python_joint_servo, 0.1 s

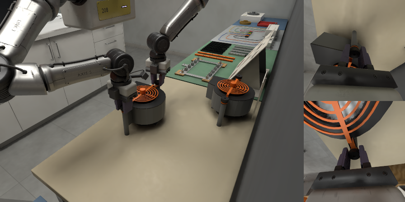R joints 29 60 -62 133 52 -89 161, 311 -256 133, 0 0 -100, 100 -9 0, 26. L joints 95 -1 -132 116 -106 51 -143, 315 -20 134, 0 0 -100, 99 12 0, 25. Torso joints 501. Base. Camera 711 -693 535, -45 71 -54, 85 53 -1
right.servo_j([0.512, 1.042, -1.079, 2.321, 0.909, -1.556, 2.814])
right.gripper.move(0.026)
left.servo_j([1.660, -0.014, -2.300, 2.025, -1.845, 0.883, -2.491])
left.gripper.move(0.025)
torso.move(0.501)
base.move(0.000, 0.000, 0.000)

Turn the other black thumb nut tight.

right.servo_j([0.513, 1.043, -1.075, 2.322, 0.913, -1.558, 2.821])
right.gripper.move(0.038)
left.servo_j([1.663, -0.015, -2.300, 2.024, -1.841, 0.881, -2.502])
left.gripper.move(0.038)
